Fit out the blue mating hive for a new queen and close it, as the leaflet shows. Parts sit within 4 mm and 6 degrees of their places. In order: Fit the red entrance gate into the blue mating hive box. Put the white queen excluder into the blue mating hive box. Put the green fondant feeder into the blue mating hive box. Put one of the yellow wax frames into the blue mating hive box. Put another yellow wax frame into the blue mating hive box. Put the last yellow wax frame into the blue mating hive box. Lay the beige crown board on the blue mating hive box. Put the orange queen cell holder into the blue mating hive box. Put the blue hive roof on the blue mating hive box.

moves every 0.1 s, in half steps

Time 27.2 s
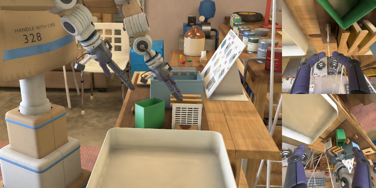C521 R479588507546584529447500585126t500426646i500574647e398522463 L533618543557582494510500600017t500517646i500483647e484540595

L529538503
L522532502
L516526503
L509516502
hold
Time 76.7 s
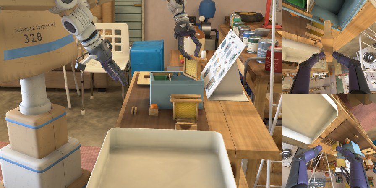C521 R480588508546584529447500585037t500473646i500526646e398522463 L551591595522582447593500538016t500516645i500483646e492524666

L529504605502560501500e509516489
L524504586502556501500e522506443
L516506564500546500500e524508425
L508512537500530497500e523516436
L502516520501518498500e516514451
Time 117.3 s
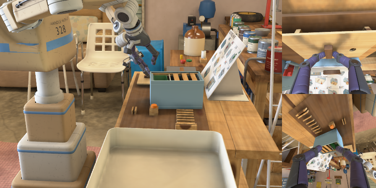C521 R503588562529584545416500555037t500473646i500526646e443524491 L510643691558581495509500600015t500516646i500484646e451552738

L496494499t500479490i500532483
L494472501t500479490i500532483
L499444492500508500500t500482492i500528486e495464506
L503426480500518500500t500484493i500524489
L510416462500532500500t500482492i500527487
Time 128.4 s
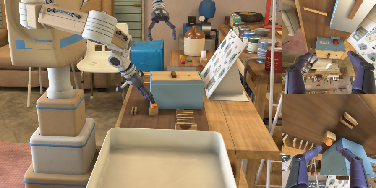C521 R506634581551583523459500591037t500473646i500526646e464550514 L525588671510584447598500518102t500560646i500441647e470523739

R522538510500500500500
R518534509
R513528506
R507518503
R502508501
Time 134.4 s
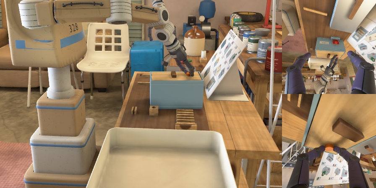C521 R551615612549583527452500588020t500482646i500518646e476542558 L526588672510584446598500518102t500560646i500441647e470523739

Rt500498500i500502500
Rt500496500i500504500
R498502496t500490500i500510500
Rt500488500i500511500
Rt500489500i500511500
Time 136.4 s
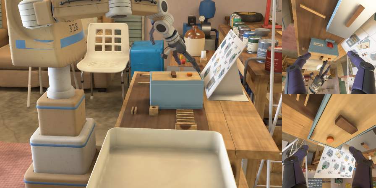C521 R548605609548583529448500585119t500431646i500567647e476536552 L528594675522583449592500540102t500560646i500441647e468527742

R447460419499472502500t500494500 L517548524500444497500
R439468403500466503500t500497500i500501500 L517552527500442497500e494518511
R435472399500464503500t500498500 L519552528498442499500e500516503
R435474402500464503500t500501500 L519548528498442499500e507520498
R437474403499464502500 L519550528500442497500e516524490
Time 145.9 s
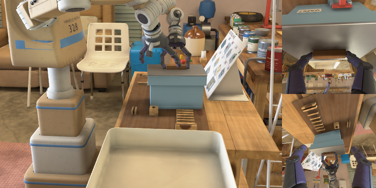C521 R515588557520584551407500536125t500429646i500570646e448523500 L536608613498582442600500498086t500554646i500450647e488537686

Lt500503500i500496500
Lt500509500i500490500
Lt500512499i500486499
Lt500507500i500486499
Lt500501500i500493499
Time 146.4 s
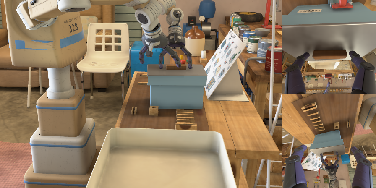C521 R515588557520584551407500536125t500429646i500570646e448523500 L536608613498582442600500498112t500565646i500435646e488537686

Lt500498500i500501500
hold
L497488503
L497464503
L497442516
L496432543
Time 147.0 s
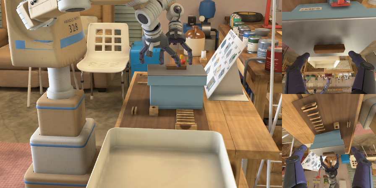C521 R515588556520584551407500536125t500429646i500570646e448523500 L536601614499582442600500498108t500563646i500438646e488533687

L497438572500500500500
L498450596e489454571
L498466596
L498480576
L498490544
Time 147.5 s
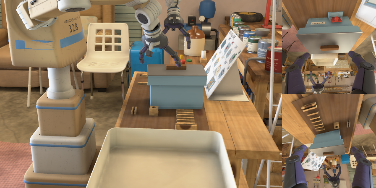C521 R515588557520584551407500536125t500429646i500570646e448523500 L536590632499582442600499498108t500563646i500438646e485523704

L498498519
L496500505
hold
hold
hold
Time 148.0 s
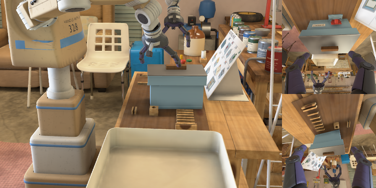C521 R515588557520584551407500536125t500429646i500570646e448523500 L536589636499582442600500498108t500563646i500438646e485522705

hold
hold
hold
hold
hold
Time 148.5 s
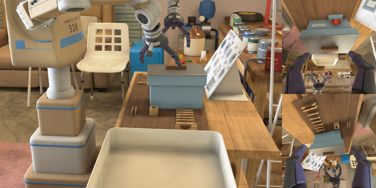C521 R515588557520584551407500536125t500429646i500570646e448523500 L536589636499582442600500498108t500563646i500438646e485522705

done
